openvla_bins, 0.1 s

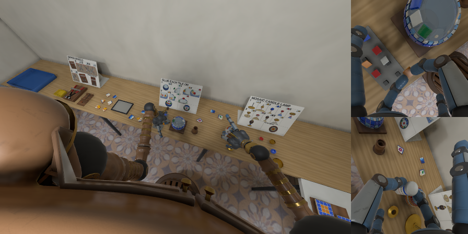R 382 112 862, -15 -26 95, 98 -17 11, 26, tips 0 -22 178, 127 0 173, 0 23 179, -116 0 177. L -107 63 1089, 29 46 84, 95 0 -32, 15, tips 0 16 164, 122 0 174, 0 -18 164, -122 0 174. Base. Head 18 57. Camera 1040, 0 -54 -84

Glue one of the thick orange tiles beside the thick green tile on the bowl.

128 128 128 128 128 128 15 128 128 128 128 128 128 128 128 128 128 128 128 133 128 125 128 128 112 0 128 128 128 128 128 128 128 128 128 128 128 128 128 128 128 128 128
